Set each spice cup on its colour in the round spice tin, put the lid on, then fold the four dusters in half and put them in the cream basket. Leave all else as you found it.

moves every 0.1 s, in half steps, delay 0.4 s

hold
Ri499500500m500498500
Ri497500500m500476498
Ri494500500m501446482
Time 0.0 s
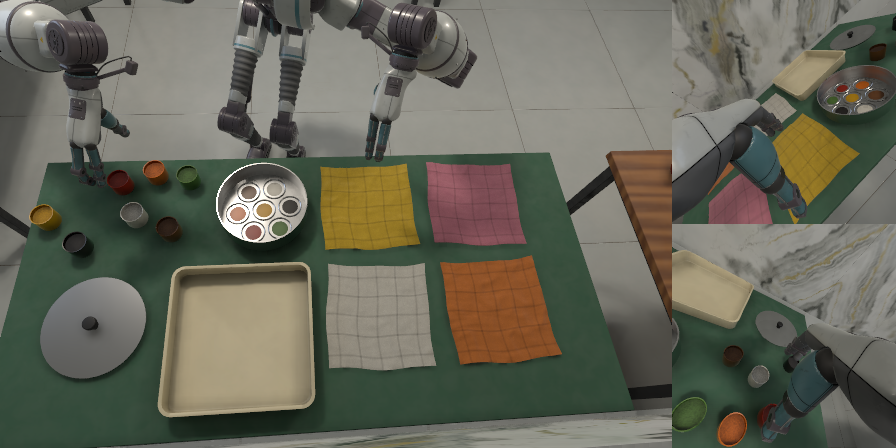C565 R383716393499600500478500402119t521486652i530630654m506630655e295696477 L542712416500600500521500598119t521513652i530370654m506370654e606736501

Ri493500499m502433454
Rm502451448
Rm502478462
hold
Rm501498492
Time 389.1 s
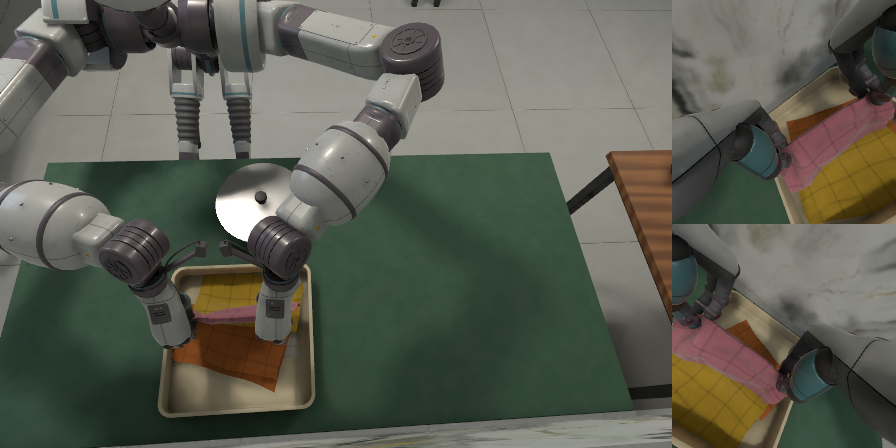C565 R438729300497597522513523403000t522551652i528569654m506564652e330681358 L484728303500597523501477597000t523447650i528428654m506432653e550652410

R501514478503500500500 L501512478503500500500
R503510477 L503512477503500500500
R503508477502500501500 L502510474
R501510476502500501500 L501508476503500500500
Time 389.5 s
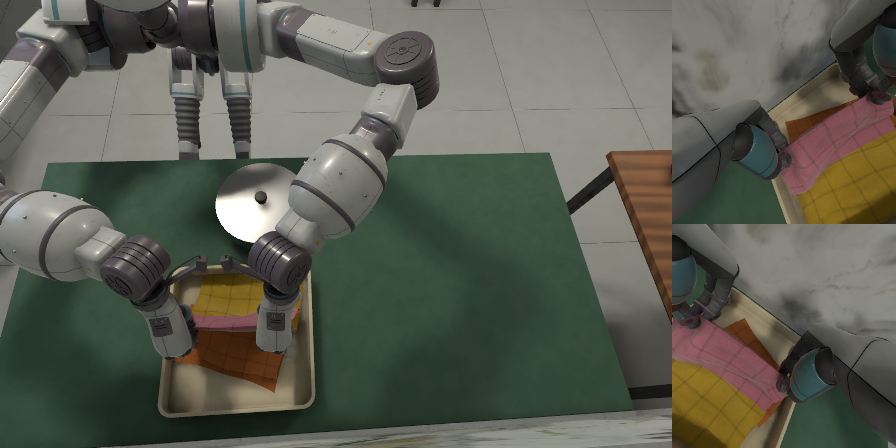C565 R438734296497597525513525404000t522551652i528569654m506564652e332683358 L484732299500597525501475597000t523447650i528428654m506433653e547654406

R502510474503500500500 L503510477
R502510474503500500500 L501512476
R501512476 L501510476502500501500
R501514478502500501500 L503510477503500500500
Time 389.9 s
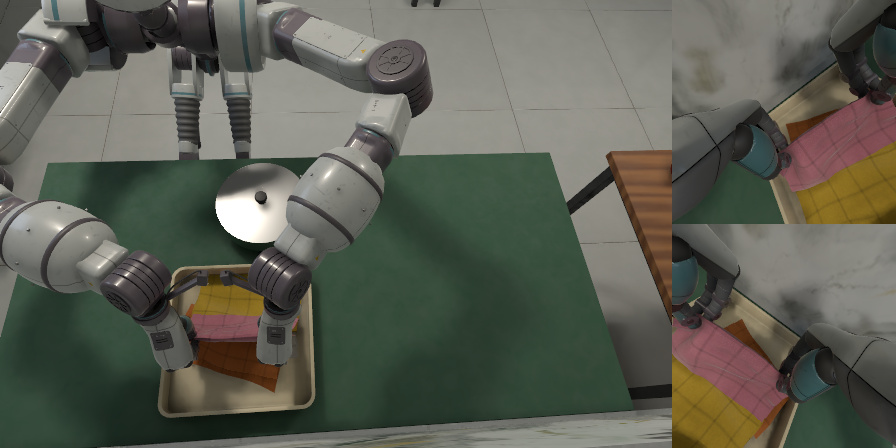C565 R439736291496596527513527405000t522551652i528569654m506564652e336684357 L485735294501596527501473596000t523447650i528428654m506433653e544655402

R503512477 L503512477503500500500
R503512477503500500500e518500499 L501514476503500500500
R501512476503500500500 L503514477503498500500
R501512478 L501512478
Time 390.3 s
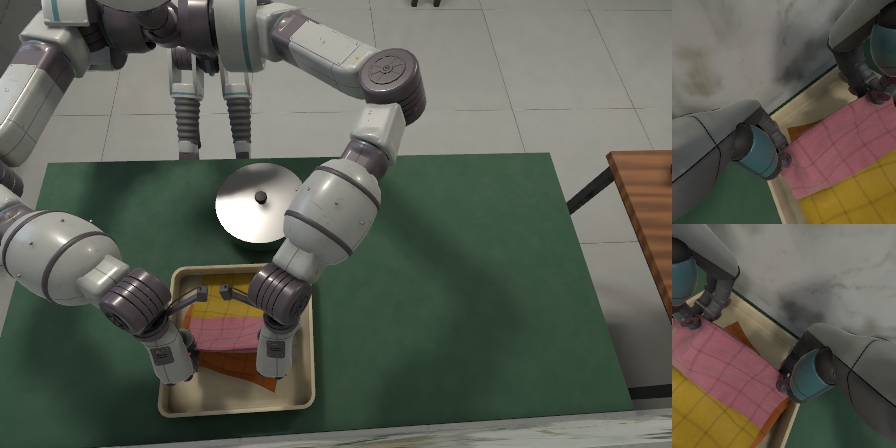C565 R439738286496596529513530405000t522551652i528569654m506564652e340686357 L485737289500596529501471596000t523447650i528428654m506433653e540657398

R502514481502500501500 L503514480501500498500
R500514480 L503512480
R502514481 L502512481
R502514481 L501514483
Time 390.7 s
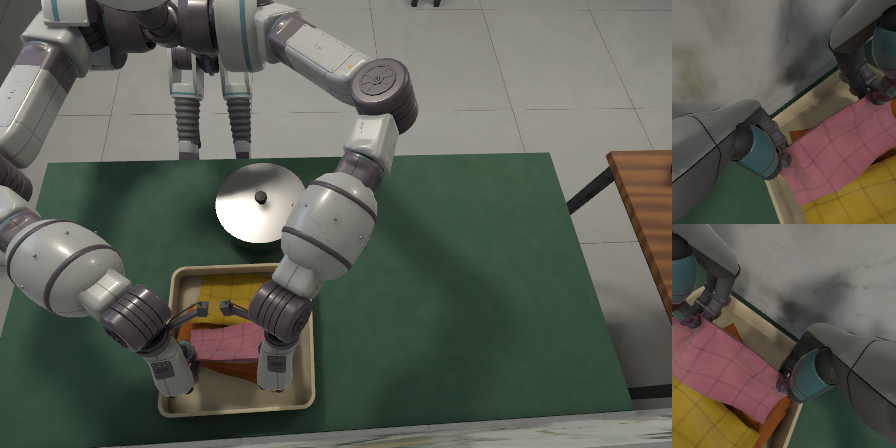C565 R439741281496595532513532406000t522551652i528569654m506564652e344687356 L485740283500595532500468595000t523447650i528428654m506433653e536659393

R501512483 L501514483
R502514484 L502514484
R502514484 L502512484
R502514484 L502512484
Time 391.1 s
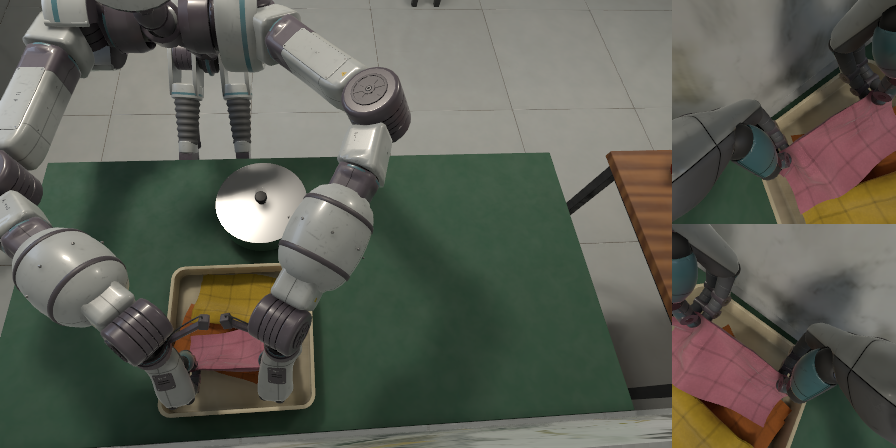C565 R440744277495594533513533406000t522551652i528569654m506564652e348689356 L486742279501595532500468595000t523447650i528428654m506433653e532661389

R501512486 L499514484499500502500
R501512486497500500500 L501514486497500500500
R500512487496500499500 L502512487
R501510488 L501510488497500500500
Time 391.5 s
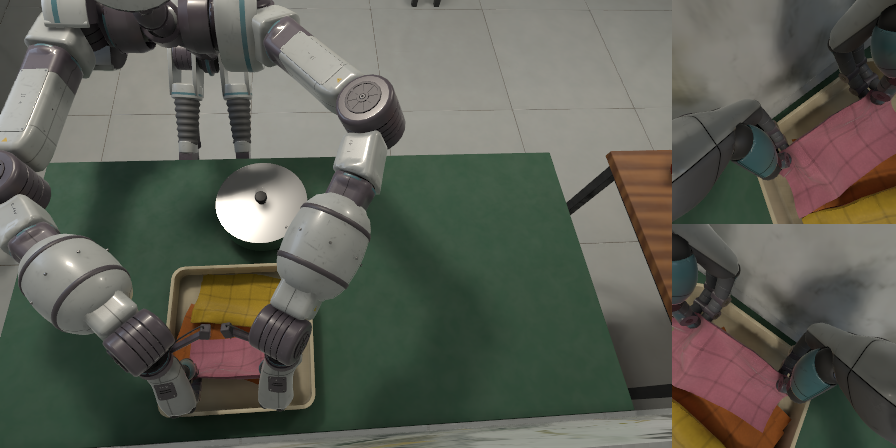C565 R440747273495594532513533406000t522551652i528569654m506564652e352690356 L486745276501595532500468595000t523447650i528428654m506433653e530663387

R500510490496500499500 L500510490497500500500
R502510491 L500508493497500500500
R499508494 L499506494497500500500
L501504496
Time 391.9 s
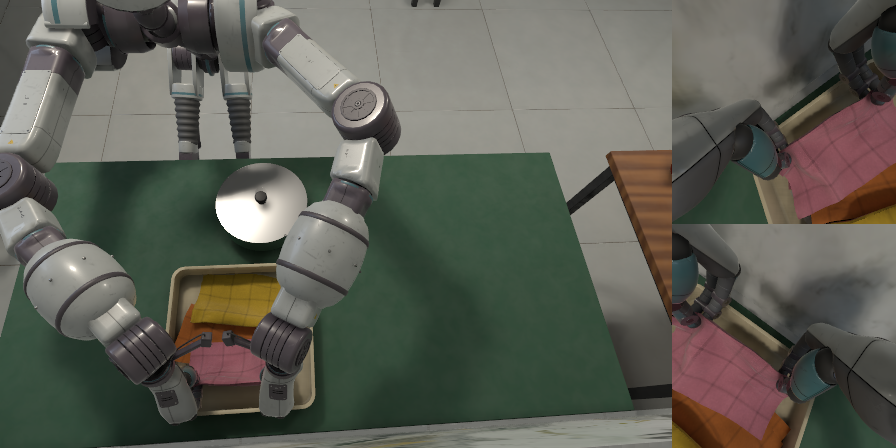C565 R440750270495595531513531406000t522551652i528569654m506564652e354692356 L486748272501595531500469595000t523447650i528428654m506433653e528665385

hold
hold
R502496501 L499494502498500499500
R500490503498500499500 L499488504
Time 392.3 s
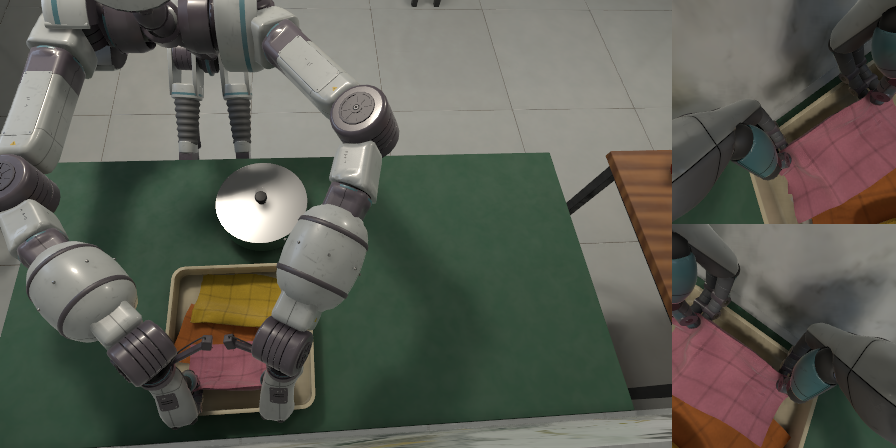C565 R440752268496595529513530405000t522551652i528569654m506564652e355693356 L486750271500596530501470596000t523447650i528428654m506433653e528666384

R501484506496500499500e484484501 L500482507497500500500
R498480506496500499500 L500480507496500502500
R498476509496500499500 L501480508494500501500
R498478509 L501480508
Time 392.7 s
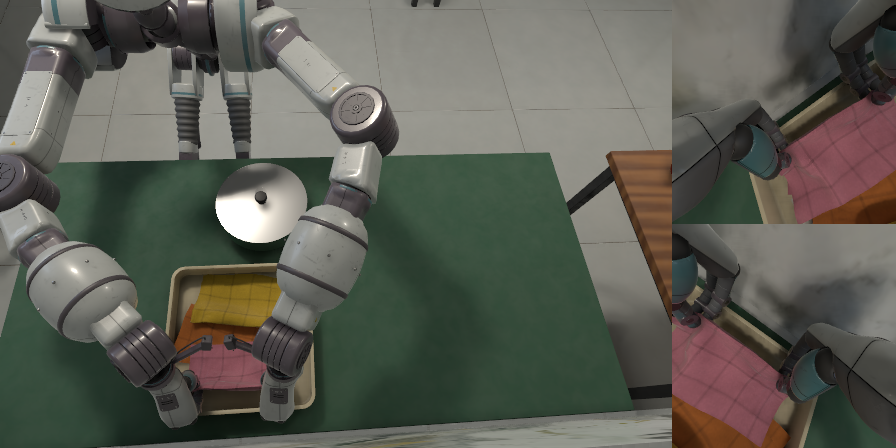C565 R440752268496596529513530405000t522551652i528569654m506564652e354693356 L486750270501596529500471596000t523447650i528428654m506433653e528666384

R499480512497500500500 L498480509497500500500
R499482512496500499500 L499480512496500499500
R499482512496500499500 L500480513496500499500
R499480512496500499500 L499480512494500501500e518494516
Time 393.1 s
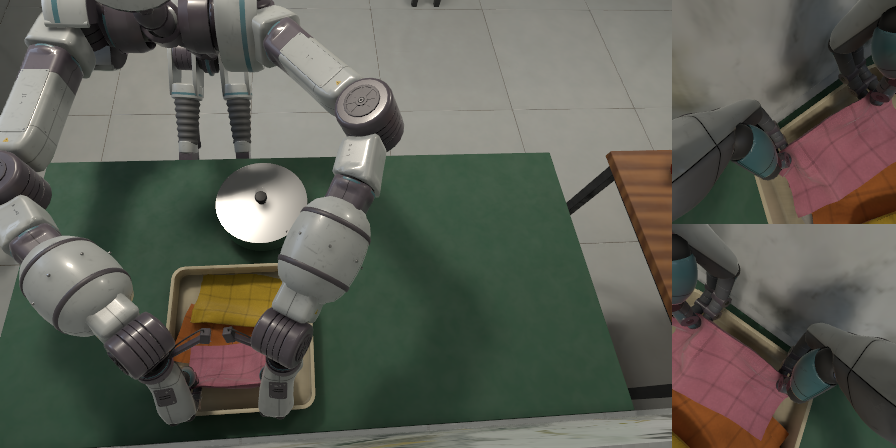C565 R440748269496596526513526404000t522551652i528569654m506564652e351690356 L486746272500597526501474597000t523447650i528428654m506433653e530664387

R500484510 L498486509
R500490507497500500500 L500490507
R499496502 L500496503500500500500
hold
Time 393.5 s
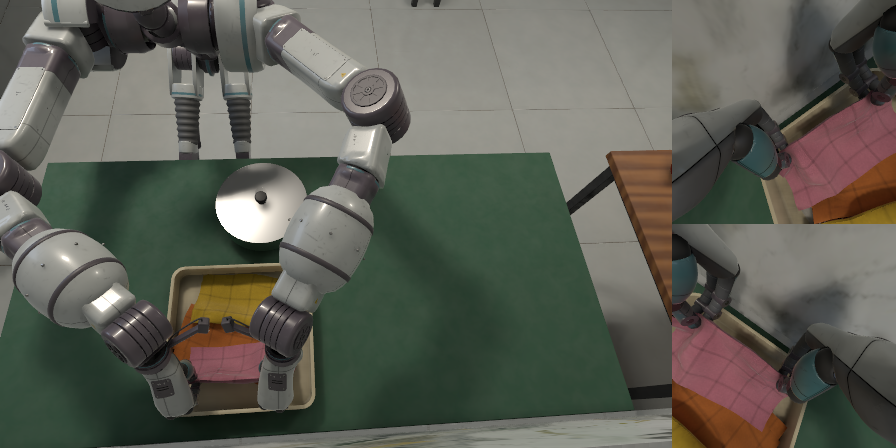C565 R440744271497597523513523404000t522551652i528569654m506564652e347688356 L486742274501597523500477597000t523447650i528428654m506433653e533660390

hold
hold
R500494500 L500494500497500500500
R501490498496500499500 L500488500496500499500
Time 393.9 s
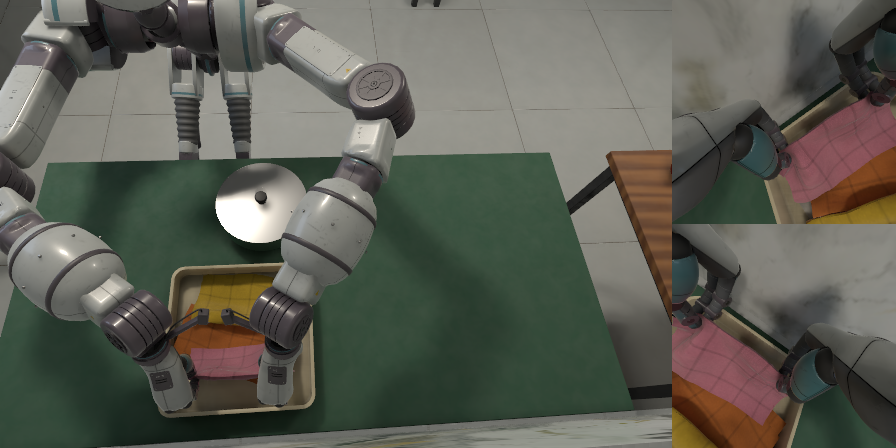C565 R440741273497598521513521403000t522551652i528569654m506564652e345687356 L486739275500598521501479598000t523447650i528428654m506433653e535660392

R500482497491500498500 L501480498493500500500
R498476496490500500500 L501476496490500500500
R499470494488500499500 L499472494487500500500
R502470494488500499500 L499472494487500500500
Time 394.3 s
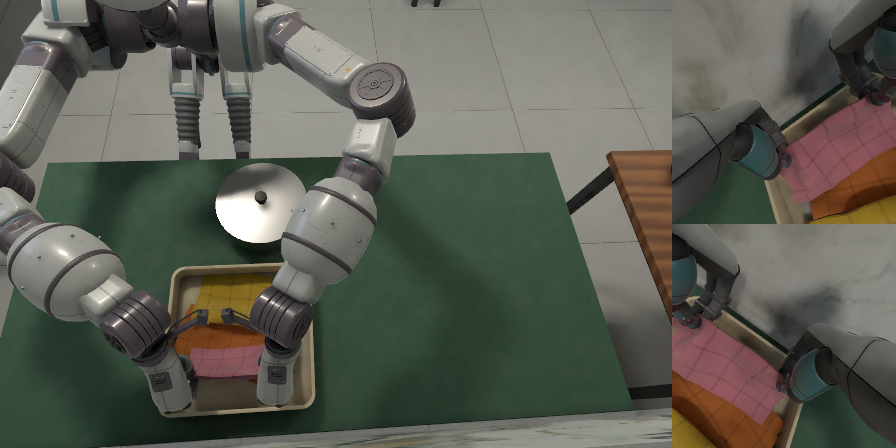C565 R440740273497598521513521403000t522551652i528569654m506564652e345687356 L486739275500598520501480598000t523447650i528428654m506432653e535660392

R500472493487500498500 L500472493487500500500
R500474493485500496500e483482502 L500474493487500500500
R499476492482500497500 L502476491482500501500
R501480488480500497500 L501480488477500500500
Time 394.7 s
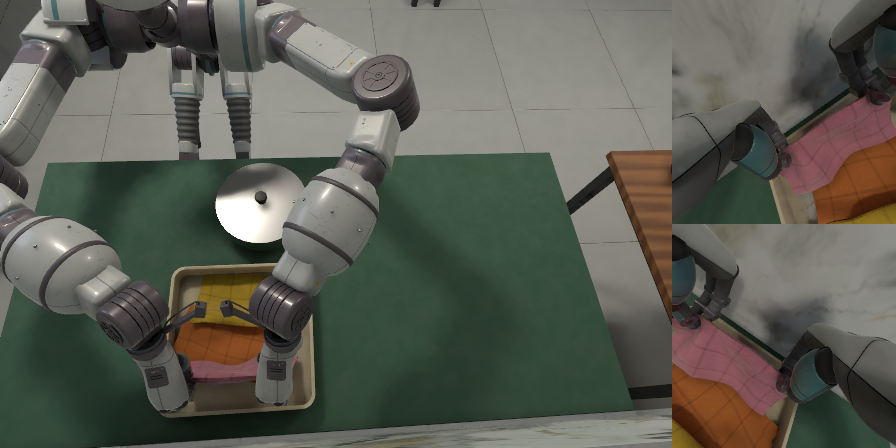C565 R440735271498599512513513402000t522551652i528569654m506564652e343685356 L486733274501599512501488599000t523447650i528428654m506432653e537657395

R501488488477500497500 L502486487477500500500
R500492487477500497500 L502492487477500500500
R498502489480500497500 L502502491479500501500
R499512494482500497500 L500512497482500501500
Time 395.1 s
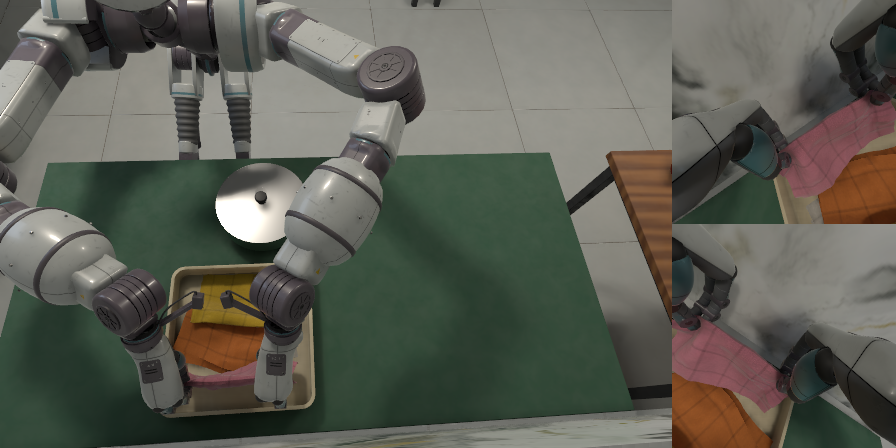C565 R440729269500600500514500401000t522551652i528569654m506564652e339681357 L486728271500600500501500600000t523447650i528428654m506433653e540655398

R499520502484500498500 L500518503484500501500
R498520506486500499500 L501520506486500499500i501520493
R499520512488500499500 L499520512487500500500
R499518517490500497500e483506502 L497520518490500500500
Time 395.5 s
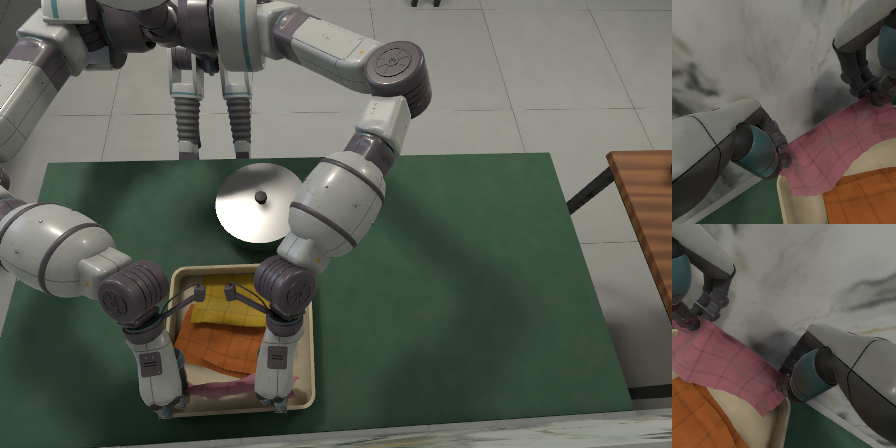C565 R440728266502599484514484402000t522551652i528569654m506564652e335682357 L486727268500599484501516599000t523447650i528428654m506433653e543655401

R498518519491500498500 L500518520490500500500t501479491m500506497
R497516520491500498500 L499516522490500500500
R497518523493500500500 L500516523492500501500i500520492
R497516523493500500500 L497516523493500500500
